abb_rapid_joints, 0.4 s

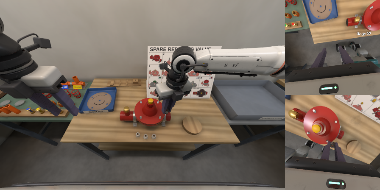R joints 99 34 -100 111 -84 83 -121, 407 -117 168, -1 0 -100, 27 -96 0, 18. L joints 102 67 -79 128 -72 105 -117, 329 269 278, 0 0 -100, 0 -100 0, 55. Torso joints 396. Base. Head 0 48. Camera 149 0 564, 67 0 -74, 0 -100 0
T_ROB_R: MoveAbsJ [99.2,34.4,-99.6,110.5,-83.8,83.4,-120.9], vmax, fine, tool0;
T_ROB_R: g_MoveTo 18.1;
T_ROB_L: MoveAbsJ [102.5,67.3,-78.7,128.0,-71.6,104.7,-116.6], vmax, fine, tool0;
T_ROB_L: g_MoveTo 54.8;
Set_torso [396.3];
Set_base [0.0,0.0,0.0];
Set_head [0.0,48.0];

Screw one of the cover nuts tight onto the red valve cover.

T_ROB_R: MoveAbsJ [96.4,26.5,-98.2,91.3,-84.2,84.6,-151.2], vmax, fine, tool0;
T_ROB_R: g_MoveTo 0.3;
